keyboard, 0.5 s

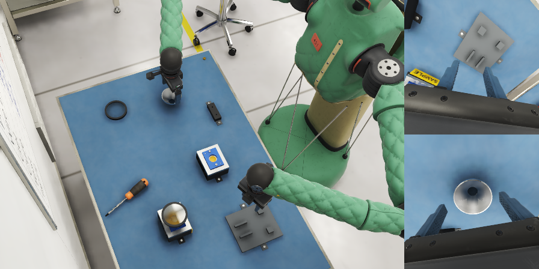R -43 1683 1169, 0 100 0, -49 0 87, 102. L 249 1595 651, 0 100 0, 72 0 -70, 48. Base. Camera 1766, 4 87 50, 100 -5 0

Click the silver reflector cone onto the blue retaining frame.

R> d1 f12 w1
